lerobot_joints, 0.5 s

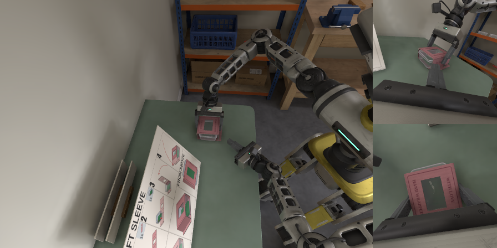R joints 45 91 -66 108 -78 55 -52, 366 -385 836, 18 33 -93, 88 -48 0, 102. L joints 64 0 -114 97 -39 -37 -72, 321 -252 865, 34 -93 -15, -94 -34 0, 0. Torso joints 378. Base. Camera 615 154 1658, -15 -58 -80, -94 34 -7
{"right_j1.pos": 45.1, "right_j2.pos": 90.8, "right_j3.pos": -65.6, "right_j4.pos": 108.1, "right_j5.pos": -78.0, "right_j6.pos": 55.2, "right_j7.pos": -51.5, "right_grip.pos": 93, "left_j1.pos": 64.3, "left_j2.pos": 0.2, "left_j3.pos": -113.6, "left_j4.pos": 97.1, "left_j5.pos": -38.9, "left_j6.pos": -37.0, "left_j7.pos": -72.2, "left_grip.pos": 0, "t1.pos": 378.2, "forward.pos": 0.0, "left.pos": 0.0, "turn_left.pos": 0.0}

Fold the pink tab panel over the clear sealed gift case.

{"right_j1.pos": 44.7, "right_j2.pos": 90.4, "right_j3.pos": -65.9, "right_j4.pos": 107.7, "right_j5.pos": -78.2, "right_j6.pos": 54.7, "right_j7.pos": -51.8, "right_grip.pos": 84, "left_j1.pos": 64.4, "left_j2.pos": 0.2, "left_j3.pos": -113.6, "left_j4.pos": 97.0, "left_j5.pos": -38.9, "left_j6.pos": -36.9, "left_j7.pos": -72.2, "left_grip.pos": 0, "t1.pos": 378.0, "forward.pos": -0.1, "left.pos": 0.0, "turn_left.pos": 0.0}
